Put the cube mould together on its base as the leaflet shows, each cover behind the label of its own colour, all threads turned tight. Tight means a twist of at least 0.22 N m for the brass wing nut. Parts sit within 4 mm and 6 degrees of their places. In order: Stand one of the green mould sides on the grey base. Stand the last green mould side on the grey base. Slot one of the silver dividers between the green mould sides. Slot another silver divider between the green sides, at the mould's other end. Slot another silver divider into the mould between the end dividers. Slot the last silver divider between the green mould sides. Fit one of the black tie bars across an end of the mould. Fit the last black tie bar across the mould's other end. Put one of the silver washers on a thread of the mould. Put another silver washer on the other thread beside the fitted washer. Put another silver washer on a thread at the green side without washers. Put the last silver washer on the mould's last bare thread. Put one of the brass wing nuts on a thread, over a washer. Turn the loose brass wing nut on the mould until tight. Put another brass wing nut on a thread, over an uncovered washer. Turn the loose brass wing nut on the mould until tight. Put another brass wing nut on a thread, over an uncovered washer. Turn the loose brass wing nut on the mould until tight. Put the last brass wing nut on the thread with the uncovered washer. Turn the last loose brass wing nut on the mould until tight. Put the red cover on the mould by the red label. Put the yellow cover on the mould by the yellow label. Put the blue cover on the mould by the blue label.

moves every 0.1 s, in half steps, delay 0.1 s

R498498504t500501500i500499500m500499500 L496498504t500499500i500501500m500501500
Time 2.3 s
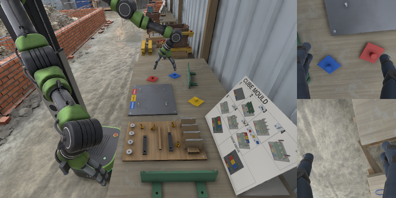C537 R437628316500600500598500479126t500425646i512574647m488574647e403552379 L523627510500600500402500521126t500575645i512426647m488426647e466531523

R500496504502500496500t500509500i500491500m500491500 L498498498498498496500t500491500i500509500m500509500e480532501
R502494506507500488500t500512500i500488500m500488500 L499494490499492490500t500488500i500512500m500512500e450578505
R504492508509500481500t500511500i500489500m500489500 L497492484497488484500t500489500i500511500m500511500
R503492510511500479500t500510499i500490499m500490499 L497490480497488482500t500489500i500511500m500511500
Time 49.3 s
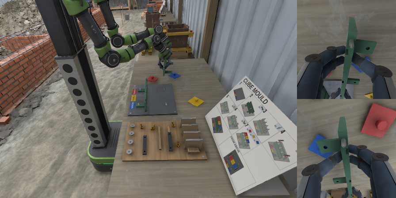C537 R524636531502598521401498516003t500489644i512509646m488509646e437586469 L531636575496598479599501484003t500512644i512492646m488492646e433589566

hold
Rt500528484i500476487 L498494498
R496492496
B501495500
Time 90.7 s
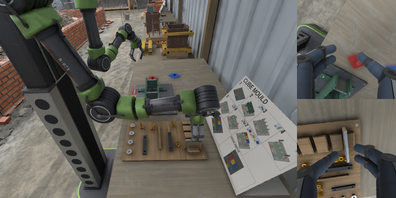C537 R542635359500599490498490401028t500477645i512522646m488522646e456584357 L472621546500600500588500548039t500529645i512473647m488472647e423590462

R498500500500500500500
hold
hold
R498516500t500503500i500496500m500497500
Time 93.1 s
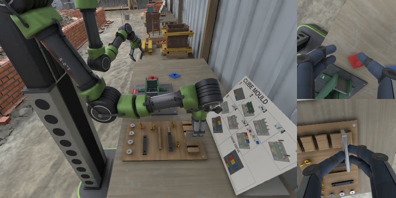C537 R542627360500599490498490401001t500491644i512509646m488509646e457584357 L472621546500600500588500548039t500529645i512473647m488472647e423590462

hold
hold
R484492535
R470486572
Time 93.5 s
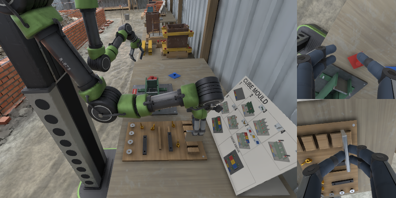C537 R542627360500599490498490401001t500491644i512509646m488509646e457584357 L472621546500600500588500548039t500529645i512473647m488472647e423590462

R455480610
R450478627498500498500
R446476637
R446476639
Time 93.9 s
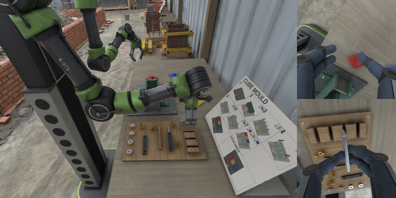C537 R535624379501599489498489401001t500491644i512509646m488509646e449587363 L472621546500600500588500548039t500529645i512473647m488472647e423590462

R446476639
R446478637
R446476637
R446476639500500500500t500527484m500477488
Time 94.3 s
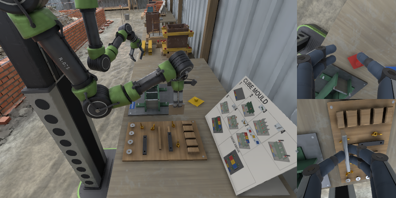C537 R525620404501599488498488401001t500491644i512509646m488509646e445587368 L472621546500600500588500548039t500529645i512473647m488472647e423590462

R446476639
R446476639
R446476637
R446476637
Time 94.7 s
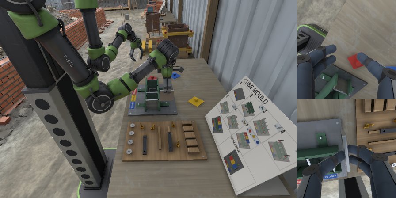C537 R515617429501599487498487401001t500490644i512509646m488509646e446586375 L472621547500600500588500548039t500529645i512473647m488472647e423590462

R446478637500500500500
R444482637
R446492635
R448502627
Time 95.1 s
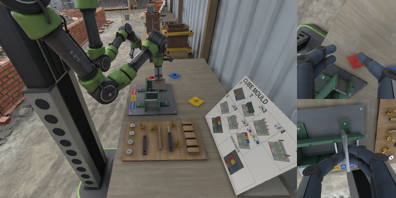C537 R506614454501599486498487401001t500490644i512509646m488509646e448583387 L472621547500600500588500548039t500529645i512473647m488472647e423590462

R458514604
R467526576
R479538545
R489542521
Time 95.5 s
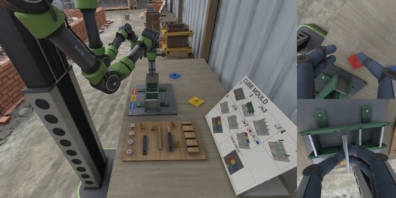C537 R499617473501599486498486401001t500490644i512509646m488509646e449580395 L472621547500600500588500548039t500529645i512473647m488472647e423590462

R494530508
R498514500
hold
hold
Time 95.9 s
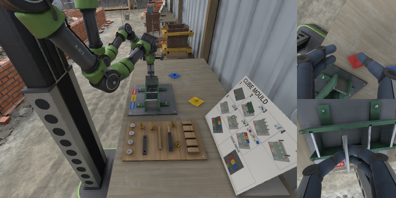C537 R498623475501599487498487401001t500490644i512509646m488509646e448580395 L472621546500600500588500548039t500529645i512473647m488472647e423590462

hold
Rt500526485i500476487
hold
hold
R496496496
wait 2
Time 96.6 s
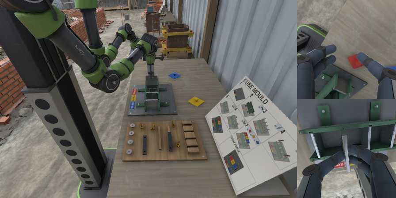C537 R498623474501599487498487401001t500490644i512509646m488509646e448580395 L472621547500600500588500548039t500529645i512473647m488472647e423590462

hold
R498506498
R498518498498502500500
R498540498
R498556500
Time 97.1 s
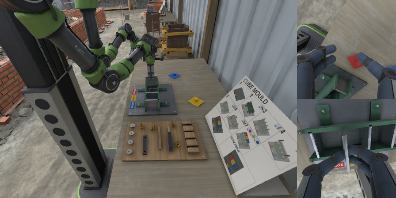C537 R498624474501599487498487401001t500490644i512509646m488509646e448580394 L472621547500600500588500548039t500529645i512473647m488472647e423590462

R498570498500500498500
R498572498
R496560496
R496542496
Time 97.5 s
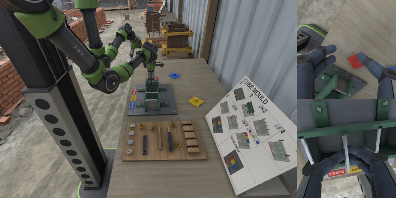C537 R498636474501599486497486401001t500490644i512509646m488509646e447581394 L472621547500600500588500548039t500529645i512473647m488472647e423590462

R496522498
hold
R498500498
hold
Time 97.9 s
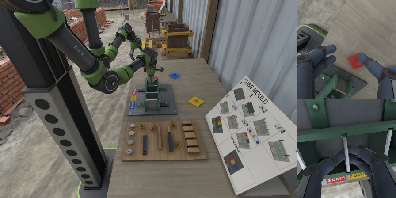C537 R498642474501599486497486401001t500490644i512509646m488509646e447581394 L472621546500600500588500548039t500529645i512473647m488472647e423590462

hold
Rt500514494i500487494m500488495
Rt500499500i500499500m500499500
R498496498t500498500i500501500m500501500
R498492498t500498500i500503500m500503500
R498474496t500497500i500504500m500504500
R498454494t500492500i500510500m500509500
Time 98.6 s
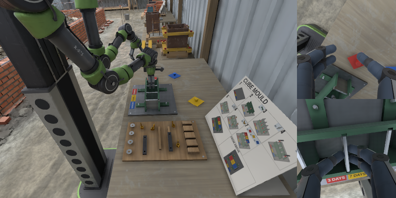C537 R498641474501599486497486401007t500487644i512511647m488511646e447581394 L472621547500600500588500548039t500529645i512473647m488472647e423590462

R503448482500504500500t500487500i500512500m500512500
R512458465500510500500t500490501
R526472435500520500500
R537482408502530500500
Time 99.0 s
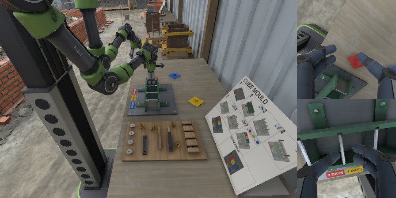C537 R499633471501599487493487401029t500476645i512522647m488522646e447582390 L472621547500600500588500548039t500529645i512473647m488472647e423590462

R547490381502536500500
R552492367502540500500
R554494361502542500500
R554494359502544500500
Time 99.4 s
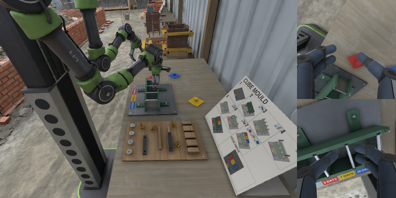C537 R508631450498599489472488405031t500475645i512524647m488524646e443586378 L472621546500600500588500548039t500529645i512473647m488472647e423590462

R554494359500544498500
R554492359500544498500
R556492361500544498500
R556494361500544498500
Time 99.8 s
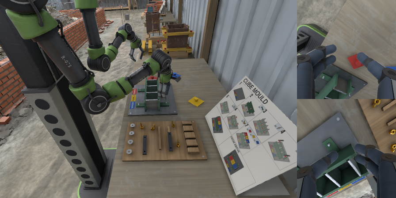C537 R519630425495599491447490416031t500475645i512524647m488524646e440588369 L472621547500600500588500548039t500529645i512473647m488472647e423590462

R556494359500544498500
R554494359500542498500
R556492359500542498500
R556492359500544498500
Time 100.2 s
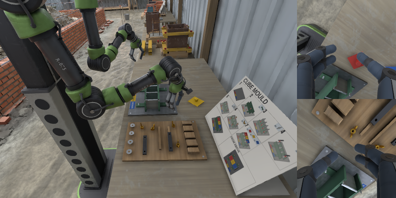C537 R529629400493600494426491433031t500475645i512524647m488524646e440589365 L472621546500600500588500548039t500529645i512473647m488472647e423590462

R556492359500544498500
R556494359500544498500
R554494361500542498500
R554494365500542498500
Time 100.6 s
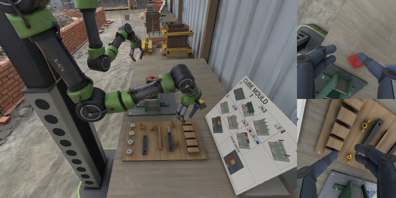C537 R538628378493600497412492453031t500475645i512524647m488524646e443588362 L472621546500600500588500548039t500529645i512473647m488472647e423590462

R547492383498536498500
R538494406498530498500
R521496443498518498500
hold
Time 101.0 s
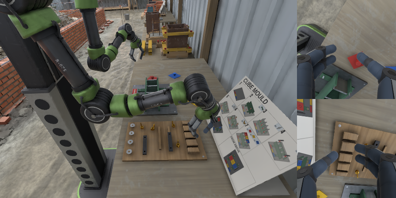C537 R548627357493600499404492475031t500475645i512524647m488524646e450586358 L472621546500600500588500548039t500529645i512473647m488472647e423590462

R498498494
hold
hold
R498500500
